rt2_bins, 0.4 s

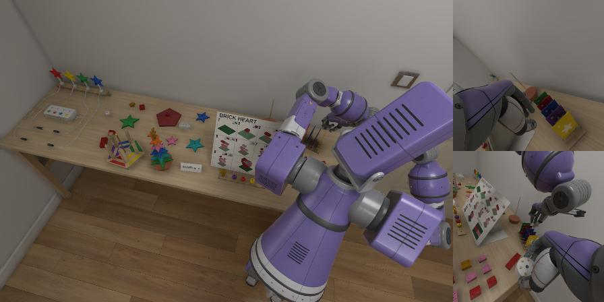R 420 -83 991, -18 13 -97, 60 80 0, 35, tips 15 22 124, 24 72 125, 7 72 125, -10 43 56. L 545 133 956, 0 14 -99, -15 -98 -14, 12, tips 15 -33 124, 24 -60 126, 6 -60 126, -10 -40 66. Base. Camera -447 62 1909, 49 33 -80, 58 -81 2

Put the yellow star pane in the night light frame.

0 143 109 135 128 128 115 202 128 128 128 128 128 128 128 128 128 128 128 128 157 135 83 119 127 158 223 128 128 128 128 128 128 128 128 128 128 128 128 128 128 128
